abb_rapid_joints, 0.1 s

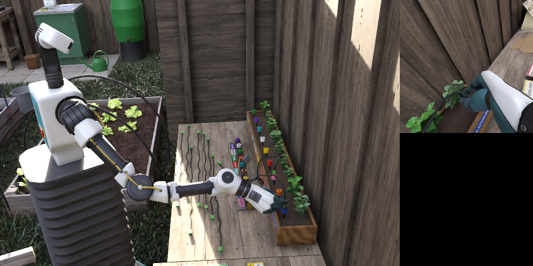R joints 21 40 60 -14 -35 127, 561 -667 157, 85 -9 -51, -10 -99 1, 0, tips 16 39 125, 16 55 126, 7 44 63, -10 41 57, -22 41 52. Torso joints 420. Base. Camera -248 -1540 1066, 43 77 -47, 86 -51 -6
MoveAbsJ [21.0,39.7,60.2,-14.1,-34.9,127.1], vmax, fine, tool0;
g_MoveTo 0.0;
Set_thumb [15.7,38.7,125.0];
Set_index [16.2,54.7,125.6];
Set_middle [6.7,44.2,63.4];
Set_ring [-9.8,41.2,57.0];
Set_little [-21.6,40.6,51.8];
Set_torso [419.7];
Set_base [0.0,0.0,0.0];

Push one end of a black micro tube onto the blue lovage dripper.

MoveAbsJ [21.8,38.6,56.8,-15.2,-33.2,127.4], vmax, fine, tool0;
Set_thumb [17.5,61.5,116.1];
Set_index [20.4,34.2,116.7];
Set_middle [6.7,45.2,62.6];
Set_ring [-9.8,42.2,56.1];
Set_little [-21.5,41.5,50.9];
Set_base [0.1,0.0,0.0];
